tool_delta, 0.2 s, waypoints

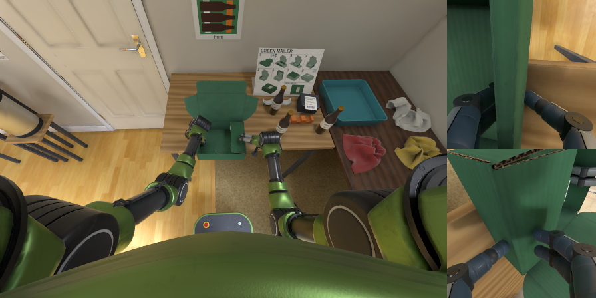R 135 824 476, -59 65 49, -74 -68 1, 30, tips 0 -24 145, 12 23 147, -12 23 147. L -135 891 483, 14 99 9, -99 14 2, 3, tips 0 10 143, 12 -11 145, -12 -10 144. Base. Camera 912, 1 89 45, 100 -2 0

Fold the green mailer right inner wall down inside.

R510490519545524481501t500500500i500500500m500500500 L501500500500500500497t500481491i500524486m500520488 B500500500
